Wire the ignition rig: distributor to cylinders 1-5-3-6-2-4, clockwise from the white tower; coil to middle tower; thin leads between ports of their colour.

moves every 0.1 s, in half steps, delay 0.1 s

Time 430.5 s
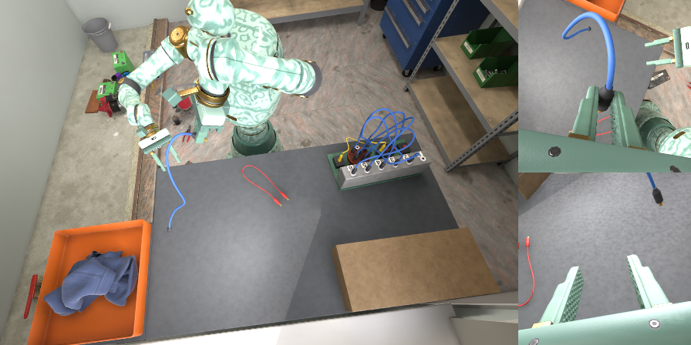C563 R405704364547553430417500444050e343700462 L452630343457589487471500596014e521627383

L500498502
hold
hold
hold
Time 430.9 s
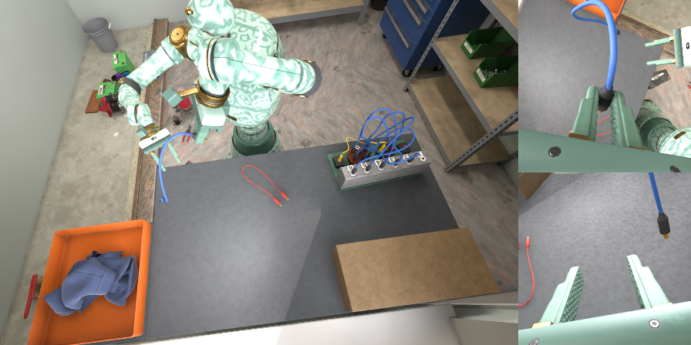C563 R405704364547553430417500444050e343700462 L452629343457589486471500596014e521626383

hold
hold
hold
hold
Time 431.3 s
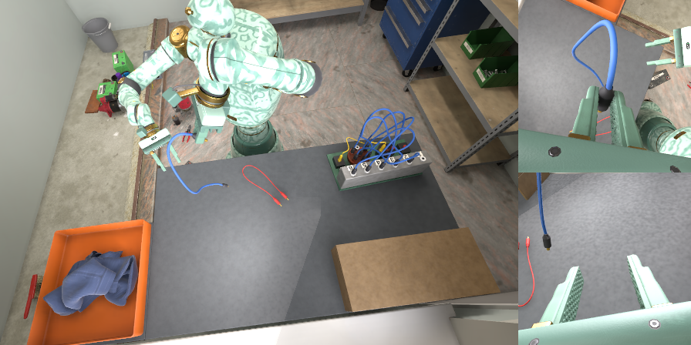C563 R405704364547553430417500444050e343700462 L452629343457589486471500596014e521626383

hold
hold
hold
hold
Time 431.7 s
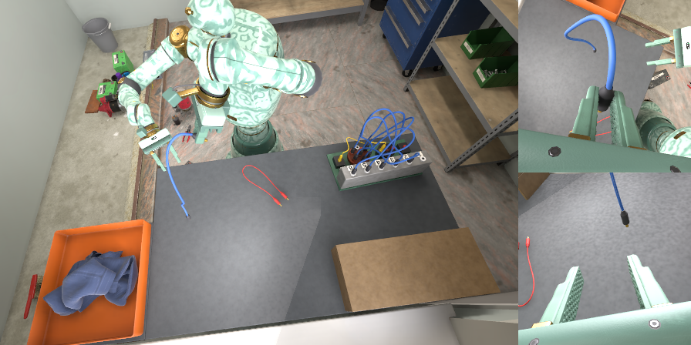C563 R405704364547553430417500444050e343700462 L452629343457589486471500596014e521626383

hold
hold
hold
hold
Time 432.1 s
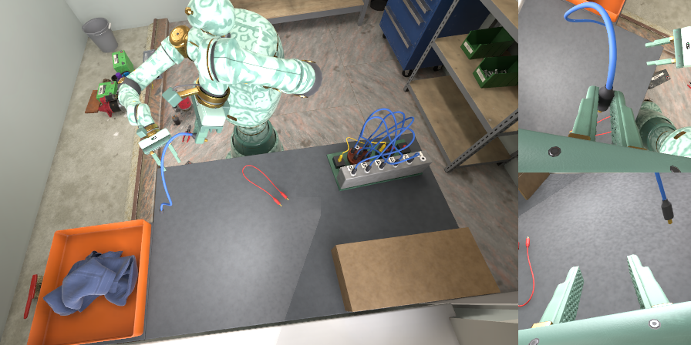C563 R405704364547553430417500444050e343700462 L452629343457589486471500596014e521626383

hold
hold
hold
hold
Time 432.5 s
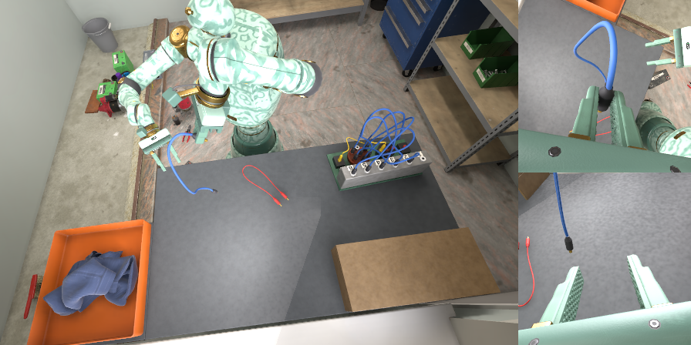C563 R405704364547553430417500444050e343700462 L452629343457589486471500596014e521626383

hold
hold
hold
hold
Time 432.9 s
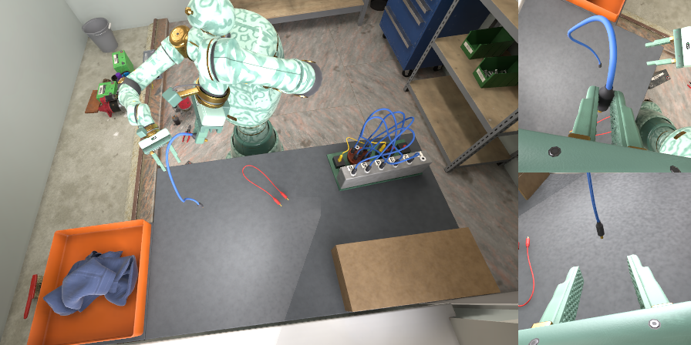C563 R405704364547553430417500444050e343700462 L452629343457589486471500596014e521626383

hold
hold
hold
hold
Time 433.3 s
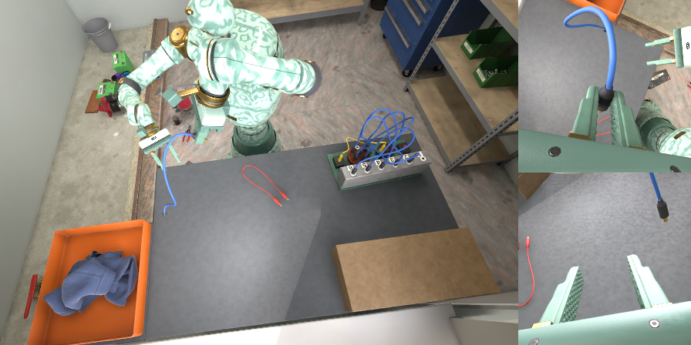C563 R405704364547553430417500444050e343700462 L452629343457589486471500596014e521626383

hold
hold
hold
hold
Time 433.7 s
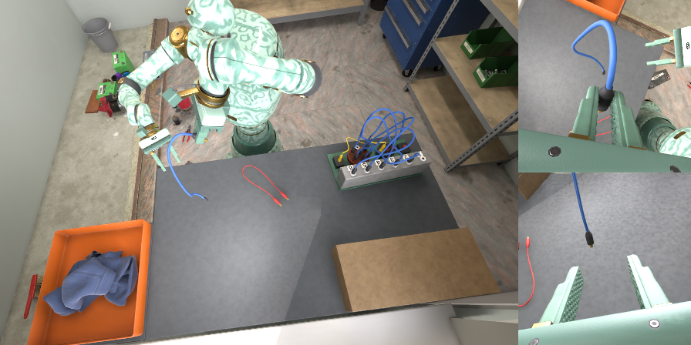C563 R405704364547553430417500444050e343700462 L452629343457589486471500596014e521626383

hold
hold
hold
hold
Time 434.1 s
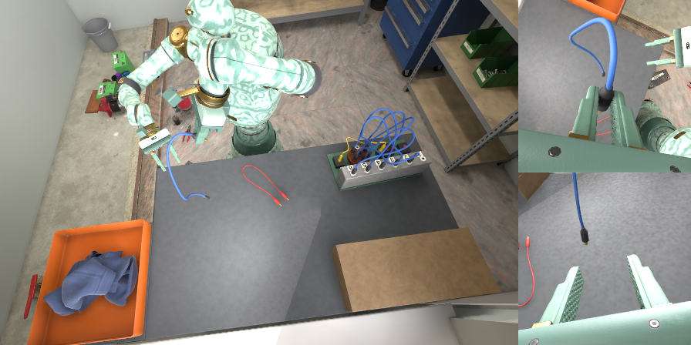C563 R405704364547553430417500444050e343700462 L452629343457589486471500596014e521626383

hold
hold
hold
hold
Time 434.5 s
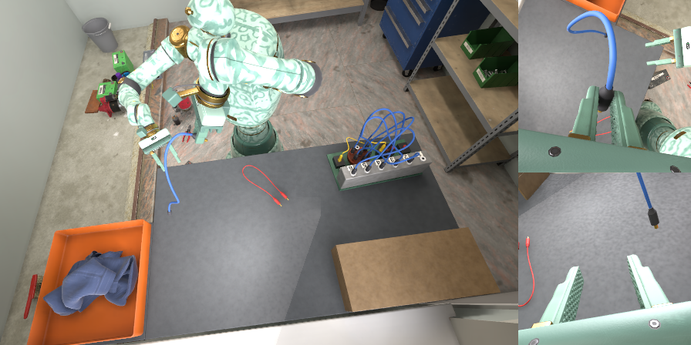C563 R405704364547553430417500444050e343700462 L452629343457589486471500596014e521626383

R502490498
R505480497
R507472493
R508464491
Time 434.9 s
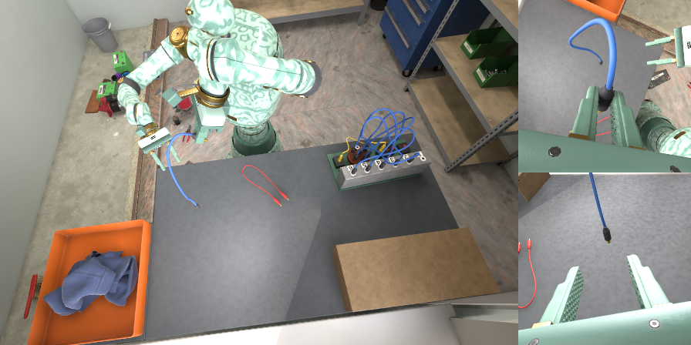C563 R406702363547553430417500444050e343699461 L452629343457589486471500596014e521626383

R506464491
R505468493
R505476495
R503484496498502502500
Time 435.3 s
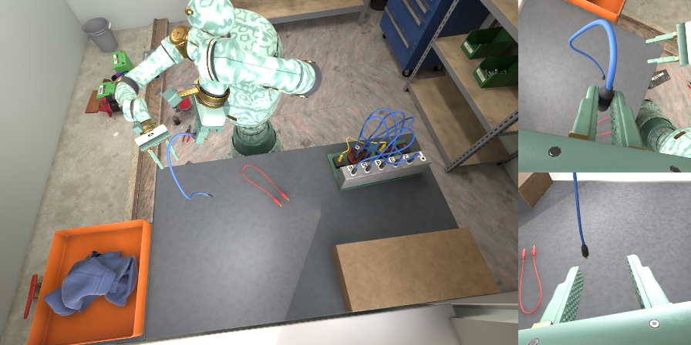C563 R407694362547553430417500444050e345694457 L452629343457589486471500596014e521626383

R500492498
R500496500500500500500
hold
hold
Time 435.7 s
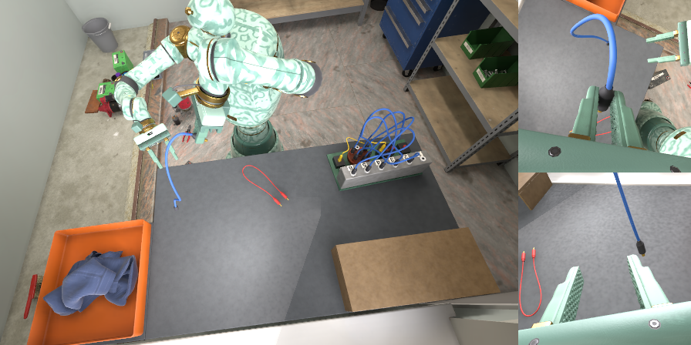C563 R407693361547553429417500445050e345693456 L452629343457589486471500596014e521626383

hold
hold
hold
hold
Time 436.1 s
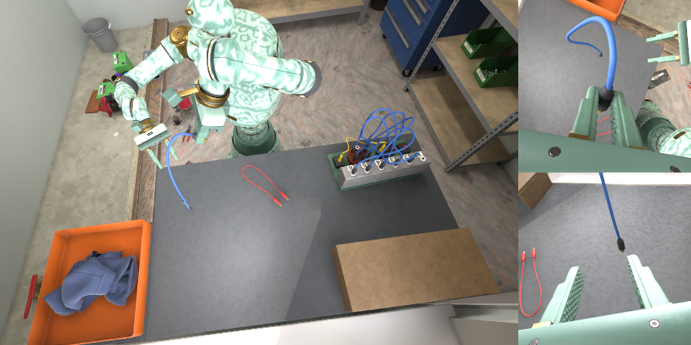C563 R407693361547553429417500445050e345693456 L452629343457589486471500596014e521626383

hold
hold
hold
hold
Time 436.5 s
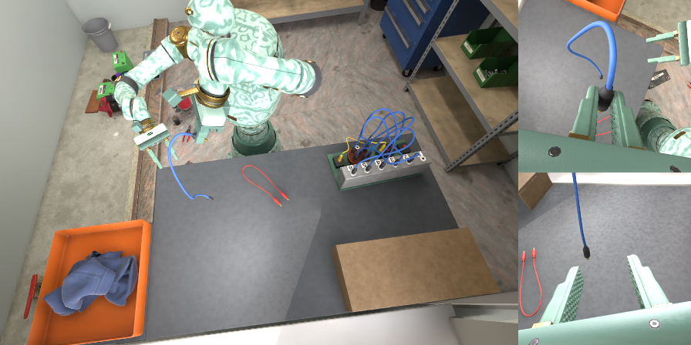C563 R407693361547553429417500445050e345693456 L452629343457589486471500596014e521626383

hold
hold
hold
hold
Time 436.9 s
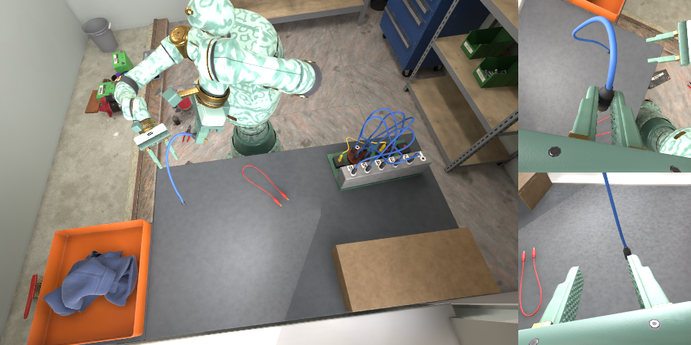C563 R407693361547553429417500445050e345693456 L452629343457589486471500596014e521626383

hold
hold
hold
hold
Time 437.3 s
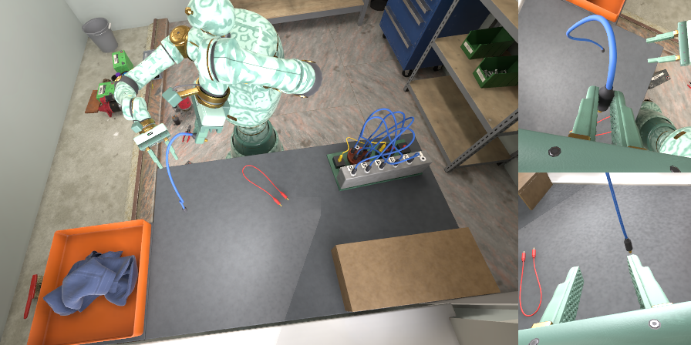C563 R407693361547553429417500445050e345693456 L452629343457589486471500596014e521626383

hold
hold
hold
hold
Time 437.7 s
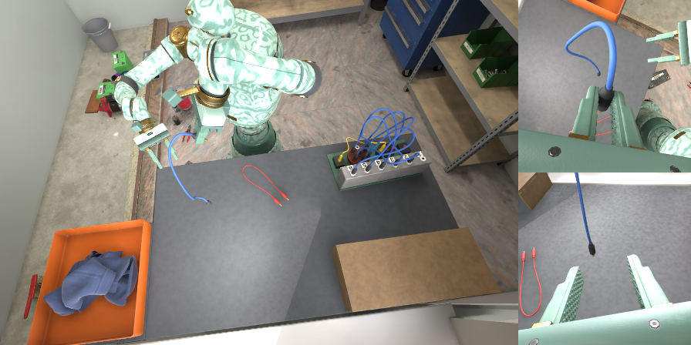C563 R407693361547553429417500445050e345693456 L452629343457589486471500596014e521626383

hold
hold
hold
hold
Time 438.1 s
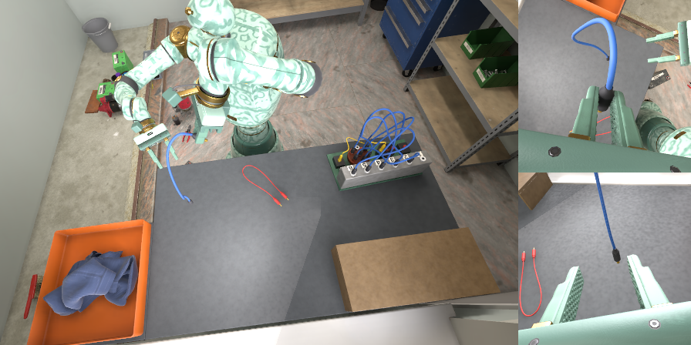C563 R407693361547553429417500445050e345693456 L452629343457589486471500596014e521626383

hold
hold
hold
hold
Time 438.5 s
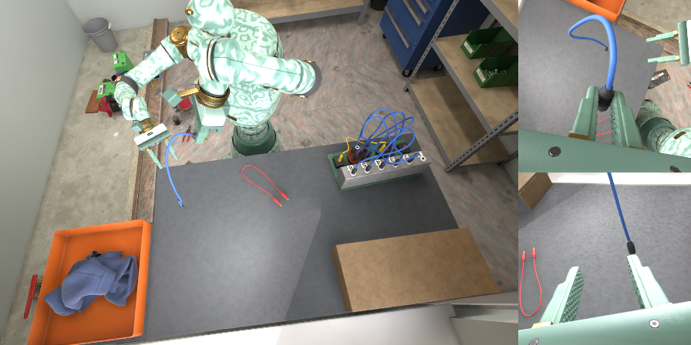C563 R407693361547553429417500445050e345693456 L452629343457589486471500596014e521626383

hold
hold
hold
hold
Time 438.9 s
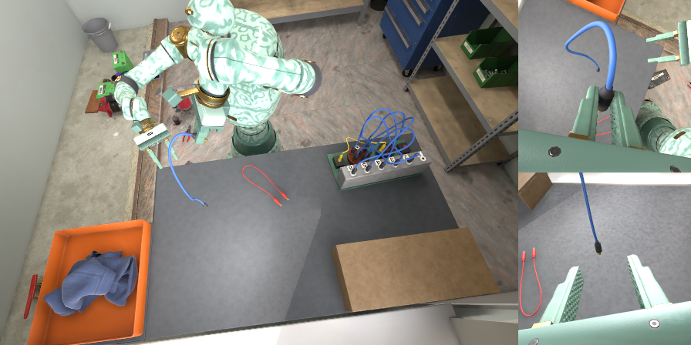C563 R407693361547553429417500445050e345693456 L452629343457589486471500596014e521626383

hold
hold
hold
hold
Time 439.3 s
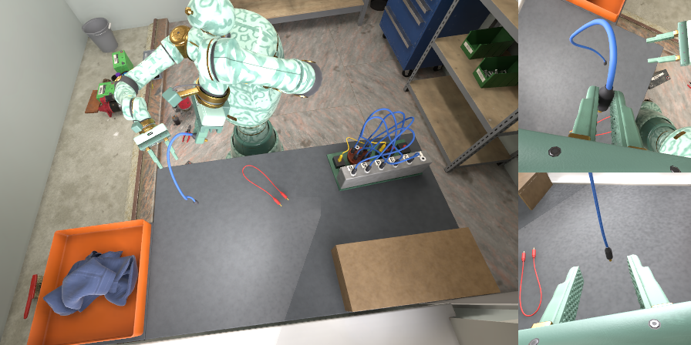C563 R407693361547553429417500445050e345693456 L452629343457589486471500596014e521626383

hold
hold
hold
hold
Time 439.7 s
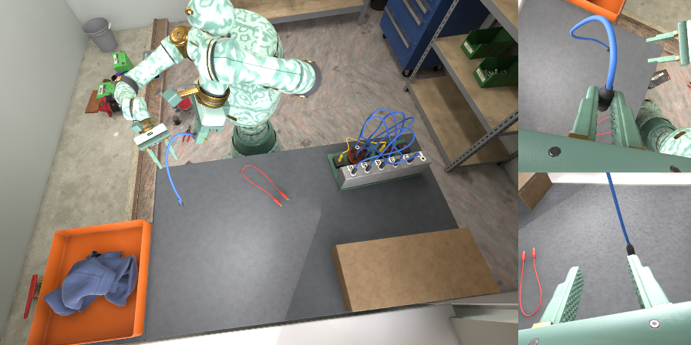C563 R407693361547553429417500445050e345693456 L452629343457589486471500596014e521626383

hold
hold
hold
hold
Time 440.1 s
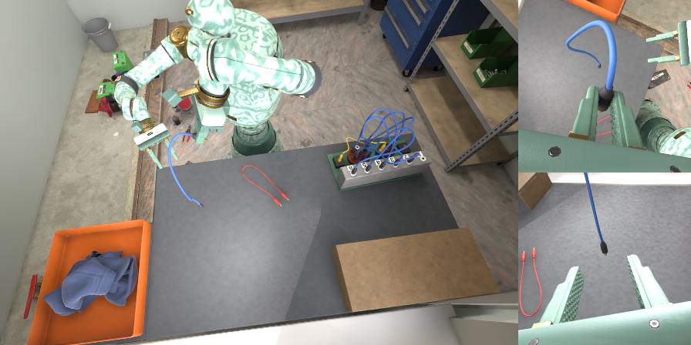C563 R407693361547553429417500445050e345693456 L452629343457589486471500596014e521626383

hold
hold
hold
hold
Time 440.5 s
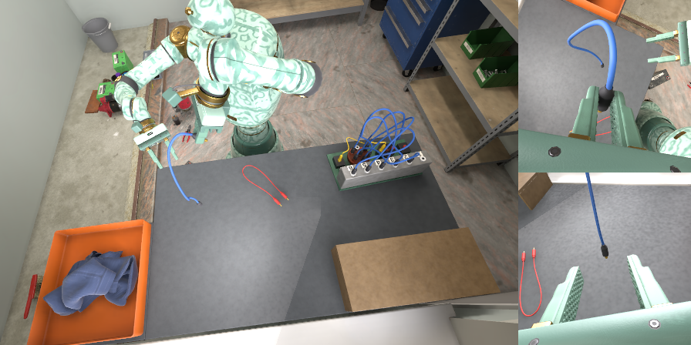C563 R407693361547553429417500445050e345693456 L452629343457589486471500596014e521626383

hold
hold
hold
hold
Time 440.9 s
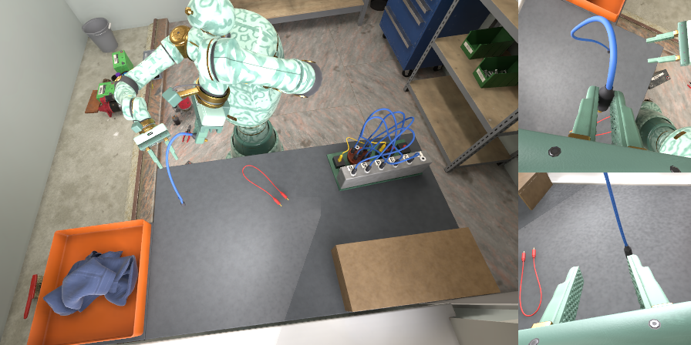C563 R407693361547553429417500445050e345693456 L452629343457589486471500596014e521626383

hold
hold
hold
hold
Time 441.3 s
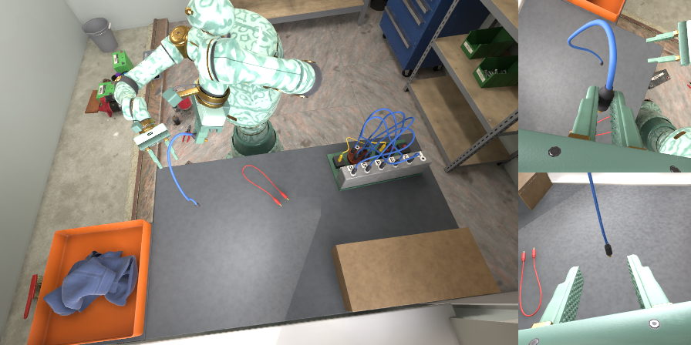C563 R407693361547553429417500445050e345693456 L452629343457589486471500596014e521626383

hold
hold
hold
hold
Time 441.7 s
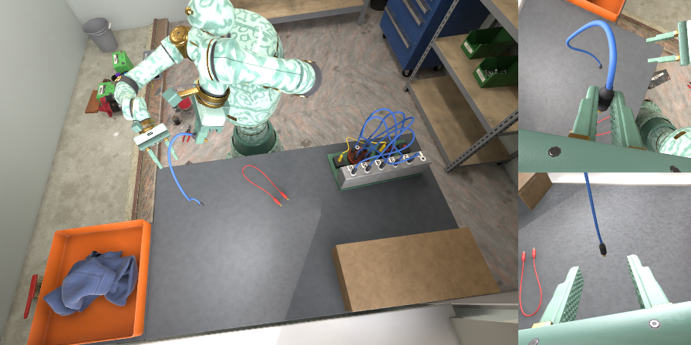C563 R407693361547553429417500445050e345693456 L452629343457589486471500596014e521626383

hold
hold
hold
hold
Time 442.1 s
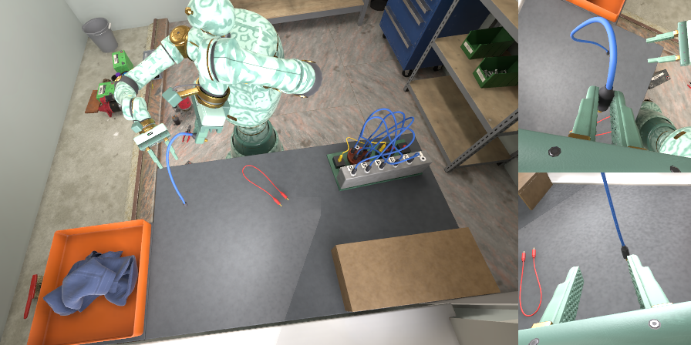C563 R407693361547553429417500445050e345693456 L452629343457589486471500596014e521626383

hold
hold
hold
hold
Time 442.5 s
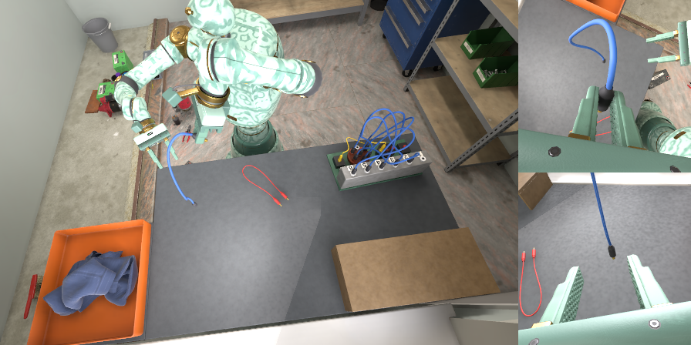C563 R407693361547553429417500445050e345693456 L452629343457589486471500596014e521626383

hold
hold
hold
hold
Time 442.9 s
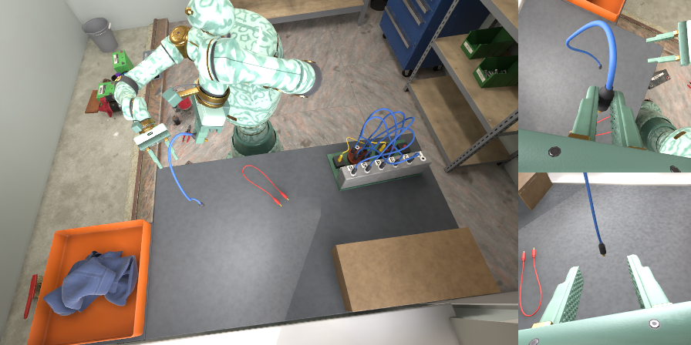C563 R407693361547553429417500445050e345693456 L452629343457589486471500596014e521626383

hold
hold
hold
hold
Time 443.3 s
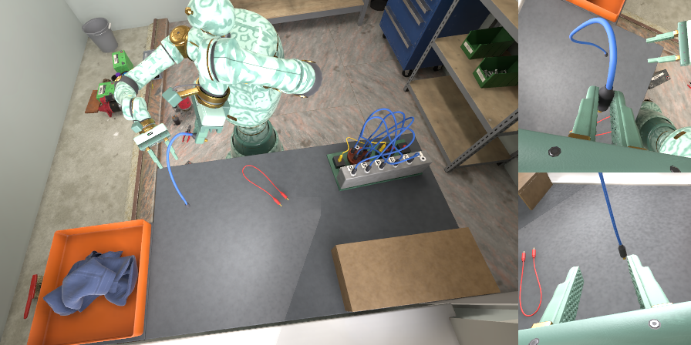C563 R407693361547553429417500445050e345693456 L452629343457589486471500596014e521626383

hold
hold
R508516491500500500540
R516534478500500500540
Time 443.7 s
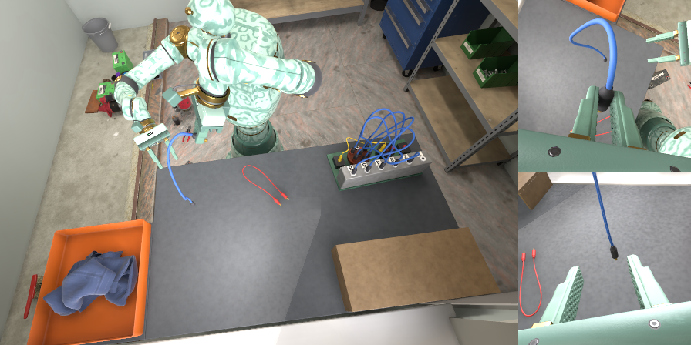C563 R408694360547553429417500445062e346693456 L452629343457589486471500596014e521626383

R524550466500500500540
R530560454500500500520
R538568446
R541572440
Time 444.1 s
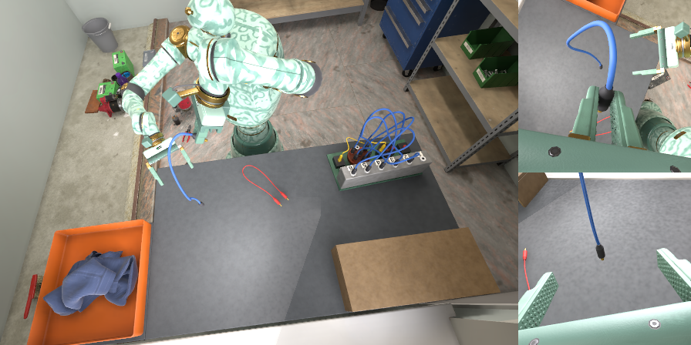C563 R413705352547553430417500445110e350698451 L452629343457589486471500596014e521626383

R543570436
R546566435
R546562431
R547556427
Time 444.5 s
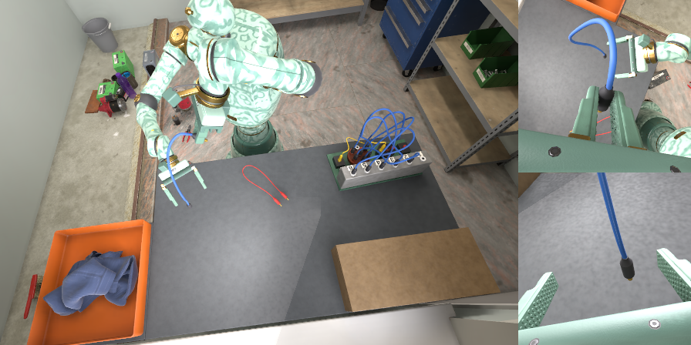C563 R423721337547553430417500444110e364704442 L452629343457589486471500596014e521626383

R547546429
R544536433
R538524444
R530516456
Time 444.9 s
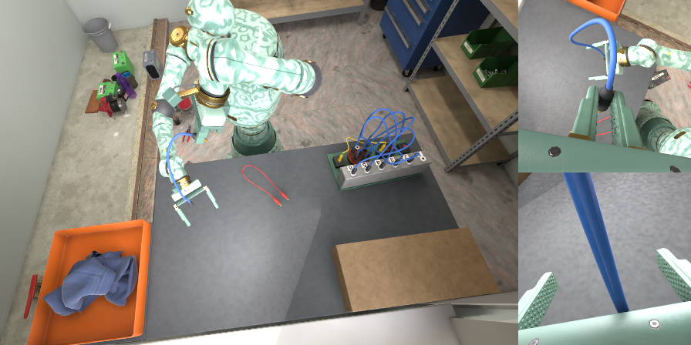C563 R433731322547553430417501444110e384704432 L452629343457589486471500596014e521626383

R517508471
R509504483
R505500493
hold
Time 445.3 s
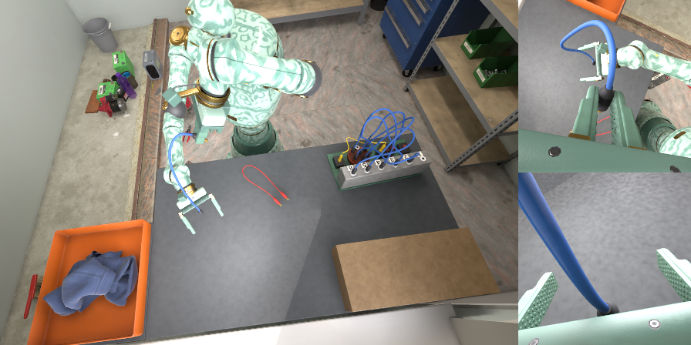C563 R437733316547553430417500445110e400698427 L452629343457589486471500596014e521626383

R500498500
hold
hold
hold
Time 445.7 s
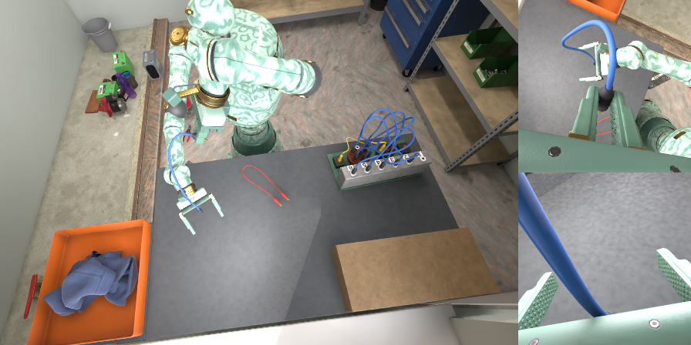C563 R437733316547553429417500445110e401698427 L452629343457589486471500596014e521626383

hold
R497498504500500500460
R495500505500500500460
R495500507500500500460
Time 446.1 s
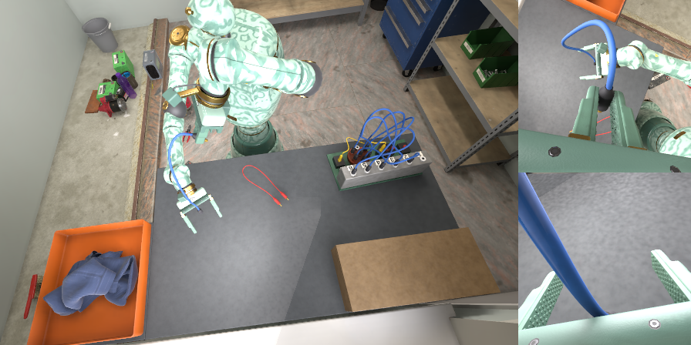C563 R437733316547553429417500445083e400698427 L452629343457589486471500596014e521626383

R497498508500500500470
R497498508
R496500510
R496500510
